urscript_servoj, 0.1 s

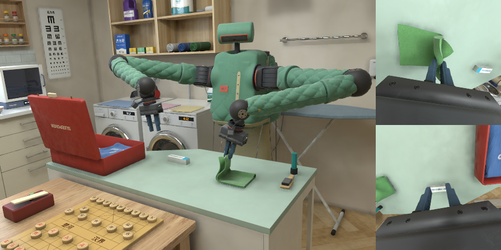R joints 107 41 -108 109 104 -71 64, 737 -102 992, -1 16 -99, 0 -99 -16, 35. L joints 96 61 -104 113 100 -69 50, 710 280 910, 0 -28 -96, 2 -96 28, 11. Torso joints 621. Base. Camera 1869 916 1375, -79 -57 -24, -58 82 -5
servoj([1.8759, 0.7091, -1.8928, 1.8995, 1.8211, -1.2386, 1.1139]) # right
rq_move(174) # right
servoj([1.6774, 1.0667, -1.8072, 1.9679, 1.7404, -1.1965, 0.8642]) # left
rq_move(230) # left
set_torso([0.621])
set_base([0.000, 0.000, 0.0000])

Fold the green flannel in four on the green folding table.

servoj([1.6743, 1.0705, -1.8042, 1.9656, 1.7469, -1.1914, 0.8560]) # left
rq_move(239) # left
set_base([0.000, 0.000, -0.0003])
